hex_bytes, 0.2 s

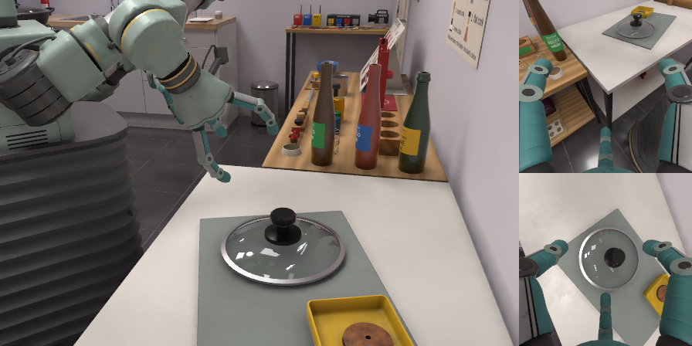R -38 265 712, 48 80 37, 53 8 -85, 109, tips 0 -63 147, 54 31 147, -54 32 147. L -205 314 1209, 64 40 -66, -51 -42 -75, 142, tips 0 82 147, 71 -41 147, -71 -41 147. Camera 476, 0 41 91, 100 1 0

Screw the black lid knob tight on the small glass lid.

done
